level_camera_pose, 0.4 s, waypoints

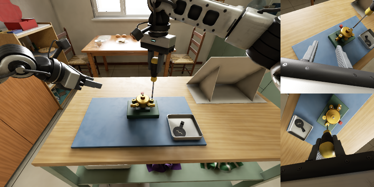R 57 215 409, 0 100 0, -77 0 64, 29. L -178 253 363, 49 67 55, 75 0 -66, 48. Base. Head -6 40. Camera 478, 0 65 76, 100 0 0
R514554352500600500423500564029 L456563341549567555575500434048 B500500500 E500500

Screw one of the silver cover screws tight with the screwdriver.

R514554352500600500401500487019
